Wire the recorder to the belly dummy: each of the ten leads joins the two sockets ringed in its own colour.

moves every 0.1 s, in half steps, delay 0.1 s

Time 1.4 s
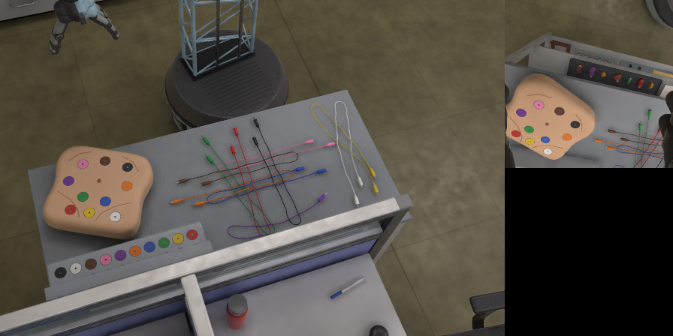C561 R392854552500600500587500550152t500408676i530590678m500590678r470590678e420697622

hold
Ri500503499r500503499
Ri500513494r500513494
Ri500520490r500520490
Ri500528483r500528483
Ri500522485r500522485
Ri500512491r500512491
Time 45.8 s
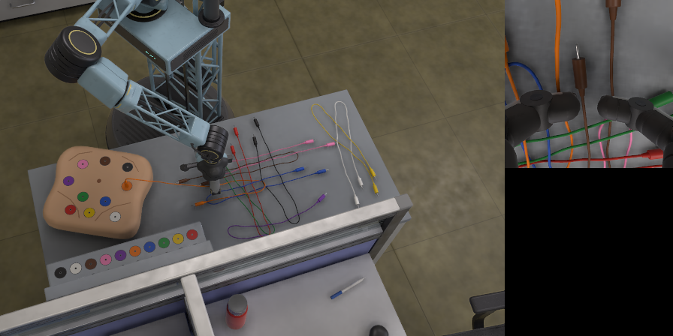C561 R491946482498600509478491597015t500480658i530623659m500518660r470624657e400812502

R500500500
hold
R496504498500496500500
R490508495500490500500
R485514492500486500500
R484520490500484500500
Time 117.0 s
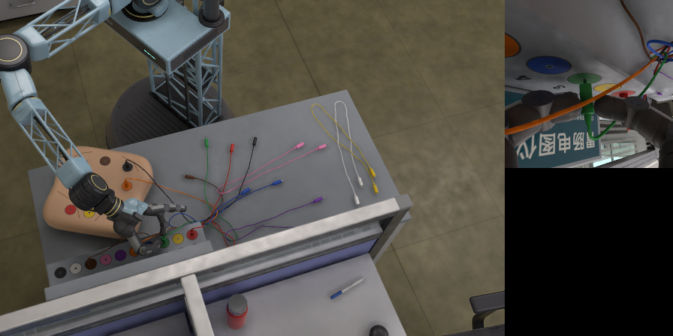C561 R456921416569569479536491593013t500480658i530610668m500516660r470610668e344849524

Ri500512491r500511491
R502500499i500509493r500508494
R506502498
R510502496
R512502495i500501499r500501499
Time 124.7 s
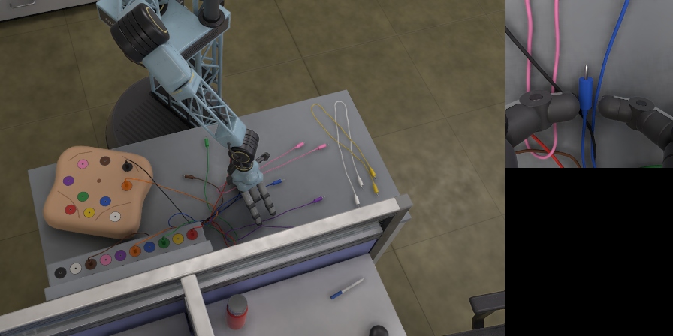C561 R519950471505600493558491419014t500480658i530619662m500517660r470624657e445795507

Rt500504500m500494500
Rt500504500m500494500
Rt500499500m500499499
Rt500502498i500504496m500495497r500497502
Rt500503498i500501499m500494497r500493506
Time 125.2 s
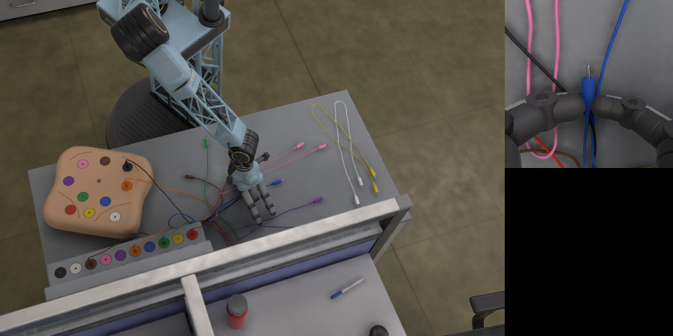C561 R519950471505600493558491419005t500484659i530619662m500512661r470624657e445795507

R501500504i500498501r500493506
R506500510i500498502m500495498r500492506
R510502515i500499501r500492506
R512502516i500501499r500493505e508502501
R507506515i500501499r500493505
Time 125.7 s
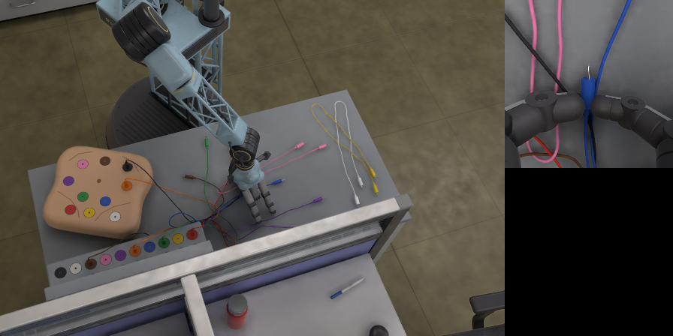C561 R520950473505600493558491419005t500484658i530614666m500512660r470613666e447794508

R504512510
R502512506i500498502
hold
hold
hold
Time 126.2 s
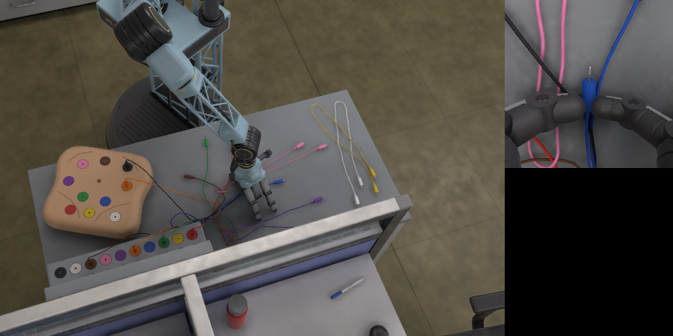C561 R521951474505600493558491419004t500485657i530612667m500512660r470608670e447794507

Ri500501499r500499500
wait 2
Ri500498501r500499501
hold
Ri500496502
Ri500496502r500499500
Ri500496502
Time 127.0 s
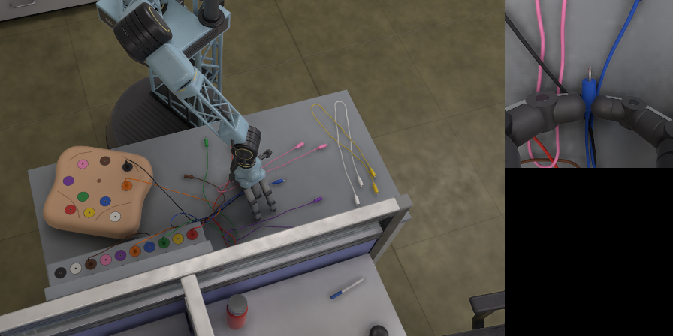C561 R521951474505600493558491419004t500485657i530607670m500512660r470605671e447794507

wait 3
R498500501
R493488501t500505499i500501500m500490496r500502499
R489472499t500509496i500499501m500484492r500501500
R486460496t500512493i500495503m500480488r500496502
R488460495i500494503r500493504
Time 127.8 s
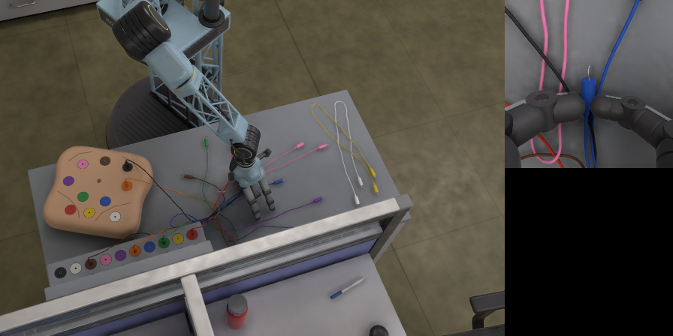C561 R520948474505600493558491419004t500484658i530607670m500512661r470606670e445793508

R489472496i500493503r500493504
R494484500i500494503r500493503
R497492500i500495503r500495502
hold
hold
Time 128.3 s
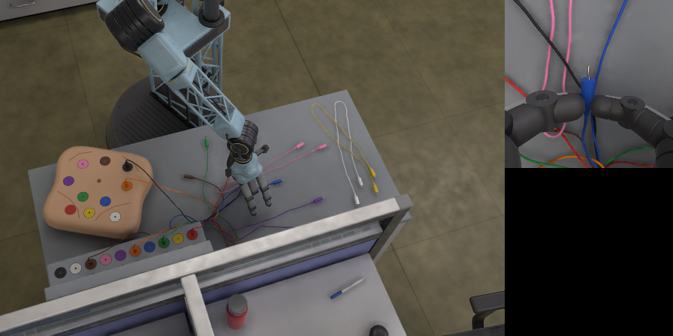C561 R518942473505600493558491419004t500484658i530597675m500511661r470596675e442788511

hold
hold
R500484500
R499466498
R493442495500496500500i500499500r500499501e471474515
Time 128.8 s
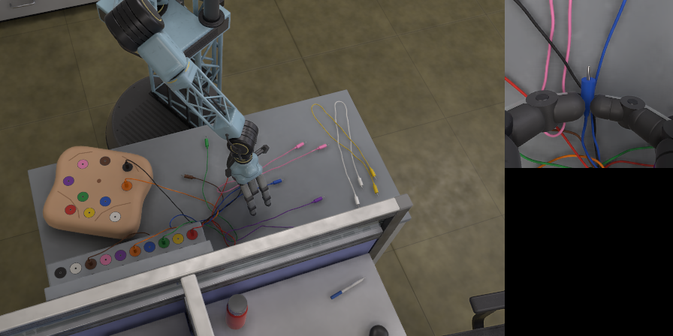C561 R518940473505600493558491419004t500484658i530596676m500511661r470596675e441787512

R487428490500488500500e455472515
R475420477500470500500
R463422466501450502500
R452424457501440502500
R447422451500436500500
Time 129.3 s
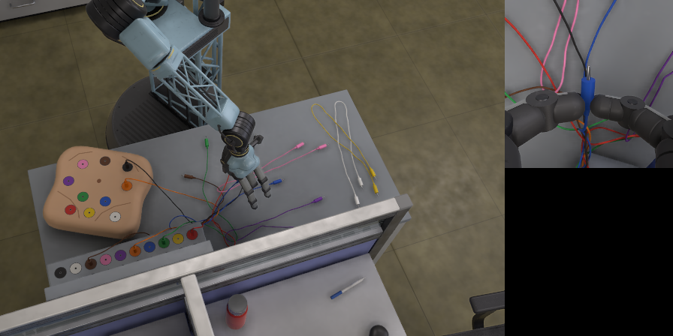C561 R512922468506600494577491436004t500484658i530595676m500511661r470595676e424782514

R446426449500434500500e408518500
R443434446503432500500e401540490
R439444442501432502500e395566480
R432452437497432500500e402568481
R428462435492432499500e410564488
